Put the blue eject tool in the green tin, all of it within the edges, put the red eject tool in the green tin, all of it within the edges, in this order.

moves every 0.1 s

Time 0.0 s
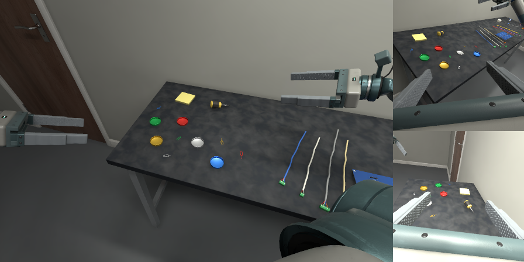C546 R572583381418531548550497587128e644605277 L423595346582543537552467421128e361604245

R500499499 L500499499
R498500501
R495502505
R487506513
R479510522500500500492
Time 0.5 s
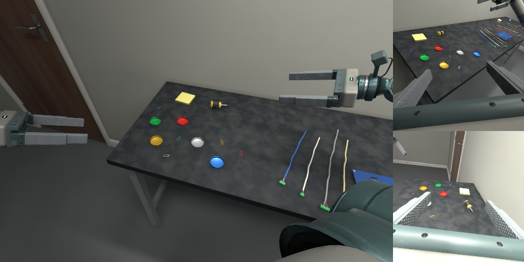C546 R570584383418531548550497587128e643605278 L423595346582544537552467421128e361604246

R468515531 L499499498
R458518538501500499491
R450520541502499498500
R445520540503497496491
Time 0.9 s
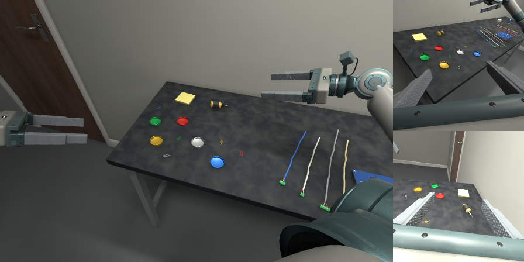C546 R558590394418531548549496587111e643602289 L423595346582544537552467422128e361604245

R444519537504494492500
R446517533506491488500
R453514527507490485493
R463510520508490485500e494452548
